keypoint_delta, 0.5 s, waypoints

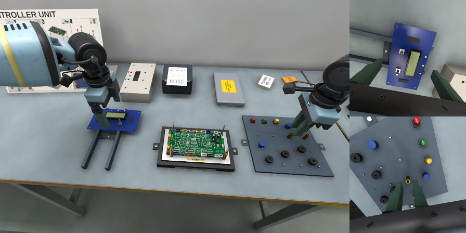R 378 430 313, 0 100 0, 22 0 98, 21. L -209 422 381, 0 100 -1, 8 1 100, 105. Base. Head 4 50. Camera 1289, 0 77 64, 100 0 0

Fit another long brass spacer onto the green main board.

R500520501500500500501500500 L500500500 B500500500
